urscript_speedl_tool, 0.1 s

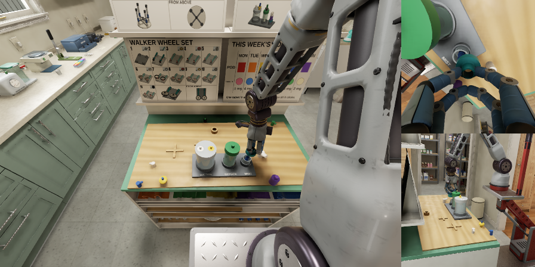R 248 530 396, 18 98 -12, 49 2 87, 19, tips 18 -17 146, 18 18 146, -18 4 142, -18 -6 142. Base. Head 0 47. Camera 657, 0 73 68, 100 0 0

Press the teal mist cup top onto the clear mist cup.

speedl(in_tool([0.028, -0.057, 0.024, 0.00, 0.00, 0.00]), a=5)
rq_move(247)
set_thumb([0.000, 0.000, 0.000])
set_index([0.000, 0.000, 0.000])
set_middle([0.000, 0.000, 0.000])
set_ring([0.000, 0.000, 0.000])
set_base([0.000, 0.000, 0.00])
set_head([0.00, 0.00])
